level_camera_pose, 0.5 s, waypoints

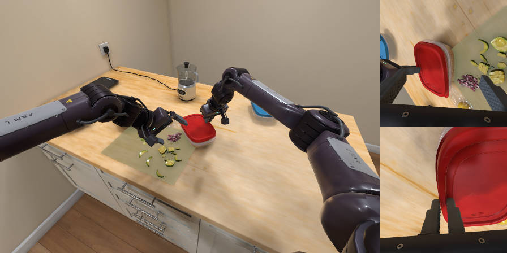R 88 510 623, -16 92 37, -91 1 -41, 10. L -65 426 448, 54 75 39, -75 63 -17, 110. Camera 595, 0 66 75, 100 0 0
R522627406484592537409501459010 L484606362554575539425563483110

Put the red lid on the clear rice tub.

R522629406482590539409499459022 L483607362
